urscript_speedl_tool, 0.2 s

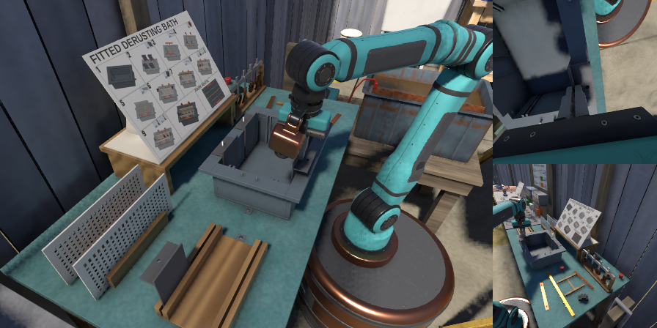R 132 471 595, 0 100 0, 91 0 -41, 4. Base. Camera 639, 0 65 76, 100 0 0

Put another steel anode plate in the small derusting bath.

speedl(in_tool([0.001, 0.000, 0.002, 0.00, 0.00, 0.00]), a=5)
rq_move(255)
set_base([0.000, 0.000, 0.00])
